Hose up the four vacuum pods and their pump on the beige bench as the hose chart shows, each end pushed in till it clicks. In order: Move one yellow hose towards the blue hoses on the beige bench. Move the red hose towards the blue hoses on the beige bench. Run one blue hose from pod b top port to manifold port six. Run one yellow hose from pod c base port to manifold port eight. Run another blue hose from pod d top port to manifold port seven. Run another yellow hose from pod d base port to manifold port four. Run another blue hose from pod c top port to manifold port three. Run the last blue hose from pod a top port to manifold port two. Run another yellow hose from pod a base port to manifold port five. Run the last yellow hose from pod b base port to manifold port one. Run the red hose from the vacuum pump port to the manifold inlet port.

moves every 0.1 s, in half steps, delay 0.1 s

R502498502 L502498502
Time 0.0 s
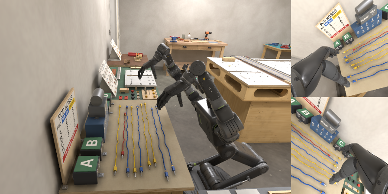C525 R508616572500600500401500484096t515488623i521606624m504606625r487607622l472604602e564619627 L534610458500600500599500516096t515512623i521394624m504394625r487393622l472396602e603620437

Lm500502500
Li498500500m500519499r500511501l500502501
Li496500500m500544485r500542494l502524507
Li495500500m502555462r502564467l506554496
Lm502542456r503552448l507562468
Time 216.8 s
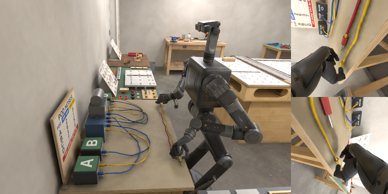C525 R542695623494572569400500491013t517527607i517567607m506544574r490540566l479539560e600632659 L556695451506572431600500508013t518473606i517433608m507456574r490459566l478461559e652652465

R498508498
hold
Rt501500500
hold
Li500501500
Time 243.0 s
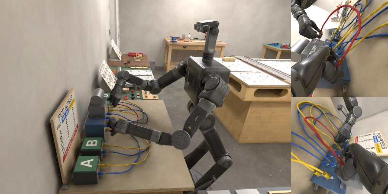C525 R450657535457590495513500401003t519534606i519558607m506545562r490544555l478542550e523643599 L453681494450584521503526404003t517466606i518442607m506454562r490456555l478458550e548648441

hold
L502498502
hold
hold
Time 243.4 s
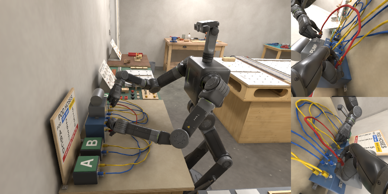C525 R448656535457590494513500401003t519534606i519558607m506545562r490544555l478542550e522642599 L451681494450584521503527404003t517466606i518442607m506454562r490456555l478458550e548648441

hold
hold
R504498502 L502496500
R506496503t500511495
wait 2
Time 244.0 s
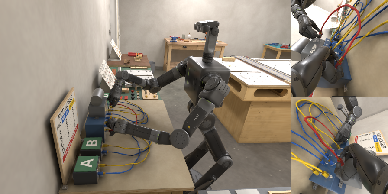C525 R449656535457590494513500401003t519534606i519558607m506545562r490544555l478542550e522642600 L452681494450584521503526404003t517466606i518442607m506454562r490456555l478458550e548648441

hold
R494498501500500504500 L494498499
R486498500499500510500 L486498498500498502500
R482498500498500518500 L482498498499496510500
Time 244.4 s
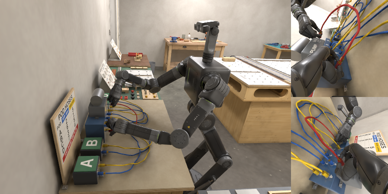C525 R448656535456590494513500401002t518534606i519558607m506545562r490544555l478542550e522643600 L451681494450584521503526404003t517466606i518442607m506454562r490456555l478458550e547648441

R486498500497502524500 L484496496498494518500t501490496i503512492m500501501r500500501l501500501
R490496501497502530500t501513493i502488493 L490496497497492526500t500488495i503514491
R494496501496502534500t501516492i502486492 L496496498497490530500t500485493i502516489
R498494502498500536500t502518490i503484490 L500494502496490536500t500482491i500517488
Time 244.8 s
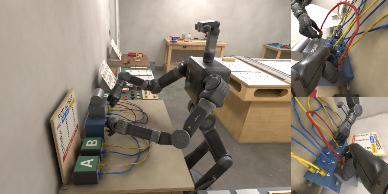C525 R446656535443582493512500401002t519534606i520558607m506545562r490544555l478542550e525645601 L449680494441578519504526404002t519466606i523442607m506455563r490456556l478458551e549650442

R502494502497500540500t502520489i502482488 L500492500498488538500t501480489i502520486
R504490502497502542500t503521486i504479485 L502490498497488540500t502477486i504521483
R502488502495502540500t503522485i505479484 L502490496496488538500
R502486502497502526500t503522486 L500490496497492526500
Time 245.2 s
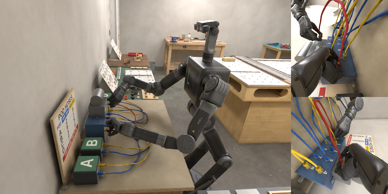C525 R445656535425565493511502401002t518535605i518558608m506545562r490544555l478542550e532652605 L448680494423562513504525403003t519466606i519442607m506455563r490456556l478458551e558656442

Lt501478486
R502486502
R502484500498500504500
R502484500
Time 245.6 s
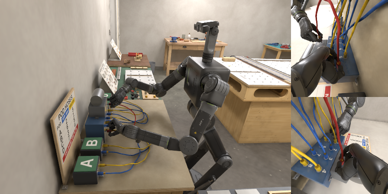C525 R445656535418557493510503401000t519537604i519558607m506545562r490544555l478542550e535654606 L448680494417554510505525403003t520466606i519442607m506455563r490456556l478458551e561658443

hold
R504488500t501510494i502488493
R504494502500500498500t500499500i500499500
R506496503i500501500
R504498502t500499500i500501500
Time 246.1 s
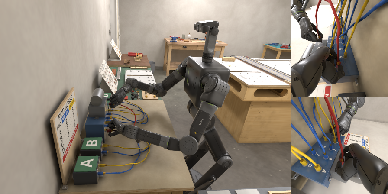C525 R445656535418557492511502401000t519537605i519558608m506545562r490544555l478542550e536654607 L448680494417554510505525403003t520466607i519442607m506455563r490456556l478458551e561658443

R504498502500502500500t500498501i500501499
R504496500t500497500i500501499 L500490496
R506494499498500502500t500497501i499502499
R506494499t500499499
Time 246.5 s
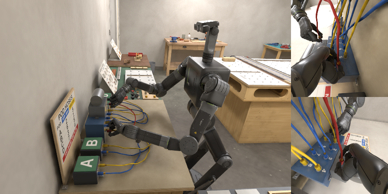C525 R445655535418556493510502401005t519534606i519562608m506545562r490544555l478542550e536654607 L448680494417554510505525403003t520466607i519442607m506455563r490456556l478458551e561658443

R506498499
Rt500499500m500499504r500499502l500499501
Rt499499501m500499506r500497504l501498505
Rt499498501r500499504
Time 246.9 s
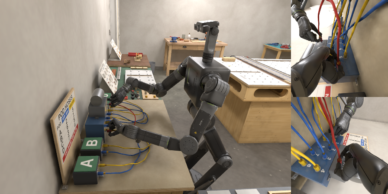C525 R445654535417556492510501401006t519533605i518563607m506545563r490543556l478542551e536655607 L448680494417554510505525403003t520466607i519442607m506455563r490456556l478458551e561658443

Rm500500506r500499503l500499503
Ri500501500m500500506r500498504l500500502 Lt499478485
Rr500498504
Rm500500503l501500502
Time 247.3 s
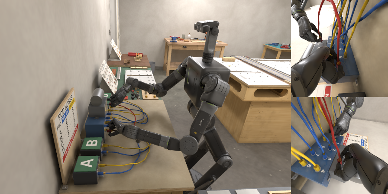C525 R445655535418556492510502401008t518531606i518563608m506544571r490541561l478540555e536655607 L448680494417554510505525403003t520466607i519442607m506455563r490456556l478458551e561658443

Rr500500502
R502496498r500500502l500500502
hold
Rr500500502l500500502
R504498500
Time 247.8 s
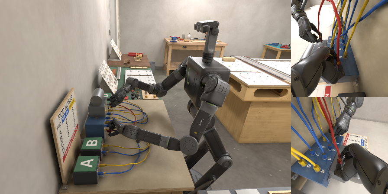C525 R445654535418556492511502401008t518531606i518564608m506544574r490540565l478540558e536655607 L448680494417554510505525403003t520466607i519442607m506455563r490456556l478458551e561658443

Rt500502500i500498500
Rt500505500i500495500
hold
Ri501495500
Rt500502498i501496498
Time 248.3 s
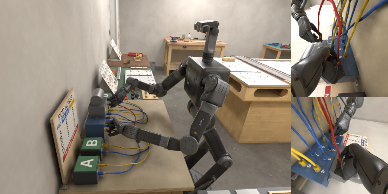C525 R445654535418556492510502401003t518534606i518561608m506544574r490540566l478540559e536655607 L448680494417554510505525403003t520466607i519442607m506455563r490456556l478458551e561658443

Rt501511493i502487492m500500498r500500498l501500498
Rt503520487i504480486m500500497r500500497
Rt503523486i505479485m500500497l501500497
Rt503524485i505477484m500500497r500500497
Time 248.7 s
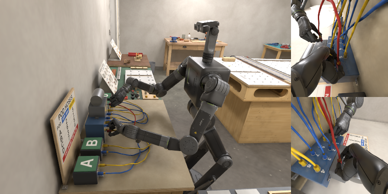C525 R445655535418556492511502401003t518534606i518560608m506544572r490540565l479540558e536655607 L448680494417554510505525403003t520466607i519442607m506455563r490456556l478458551e561658443

Rm500500497r500500497l500500498
Rt503524484m500500497r500500497l500500498
Ri505477483m500500497r500500497l500500498
hold
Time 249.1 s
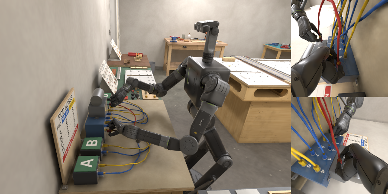C525 R446654535418556492511502401002t518534606i519560608m507544568r490539561l479540555e536655607 L448680494417554510505525403003t520466607i519442607m506455563r490456556l478458551e561658443

Rm500500497r500501497l500501498
R496498500 L496490496500500502500
R486496500500498500500i505477482m500500497l500501498 L489490493500502504500
R478496501500496500500m500501498r500501499 L481492492500504504500
R470498503500496500500 L471492489500504504500
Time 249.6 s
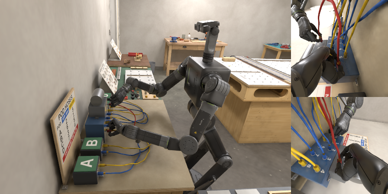C525 R445654535418556492511502401002t518534606i518560608m507544564r490540558l478541552e535654607 L448680494417554511503525403003t520466606i519442607m506455563r490456556l478458551e561658443

R464500502 L467492488500504504500
R458502501500498502500t502524485r499501499l500501499 L461492488t497478485i504522485
R456504501 L457494487t500477485i504521487
R462504502500500500500 L455494487
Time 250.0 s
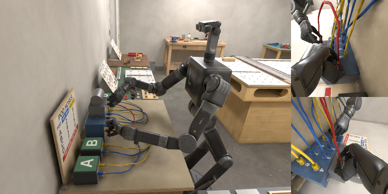C525 R442654535418556489514502401003t519534606i519560608m507545563r490541557l478541551e533652606 L446680494416553514499524403002t522466605i519441606m506455563r490456556l478458551e558657445

R463502504i505477485r500502499 L465494488
hold
R470504503
hold
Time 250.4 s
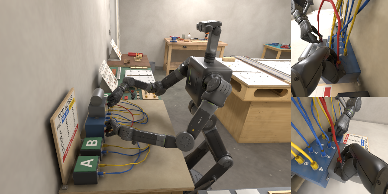C525 R440654534418556489515501401003t521534605i518560607m507545563r490543556l478542551e531651605 L443680494416553514499524403002t523465605i519441607m506455563r490456556l478458551e555656447

hold
R486502502t500519490i504482490 L485494492t499484492i504517490
R498500502500500500500t499507497i501493497 L494496497500498500500t499494497i501507497
R504498502t500499500i500501500 L500496498t500501500i501500500
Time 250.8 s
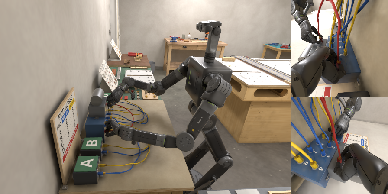C525 R440654534418556489514502401003t521534606i518559607m507545563r490543556l478542551e531651605 L443680494416552514499524403002t524465604i518441607m506455563r490456556l478458551e555657446

R506498501t500498500 L502496500t500501500i500499500
R506498501t500497500i500502500 Lt500502501i500498500
Rt500497501i499502500 Lt500503501i500498500
R504494500t499495500i499505500m500500502r500499501l500499501 L504494502t499506502i499495500m500500502r500501501l500501501
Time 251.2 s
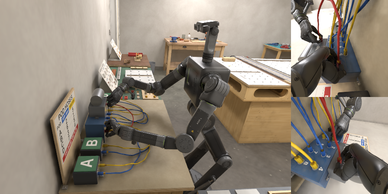C525 R440654534418556489514501401006t521532606i518561607m507545563r490543556l478542551e532651606 L443680493416553514499524403004t524466604i518439607m506455563r490456556l478458551e556657445

R508488503t498496500m500499505r500499502 L508488501t496507502i499495500m500501506r500500503l500500503
R526468505500504498500t497498500m500500506r500498506l501498505e504504500 L526468501500498498500t495504501m500502507r500501504l500501503
R545452513500508496500m500500506r500499504l501499504e509508507 L546446499498494496500t495501500i499497501m500501507r500502507l501502506
R565446528499516494500i500501501m500500506r500499506l501499506e520514514 L569436492495484491500m500500505
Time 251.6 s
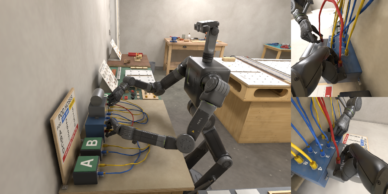C525 R442652535418557490514502401012t519528606i517566607m507544567r490542558l478541552e532652607 L445677493416553513500524403013t521473607i518435607m506456568r490457559l478459553e558657444

R574456543499524492500t499500500m500499505r500499505 L580436483493476489500m500499504r500500503l500500503
R578470561497532490500l500499504 L588438474492470485500t499500500r500500502l500500502
R579484582497536488500l500500502 L589442460492466483500
R575498597497536488500r500500501l500500501 L587450445490464483500m500500501r500501502e558512486
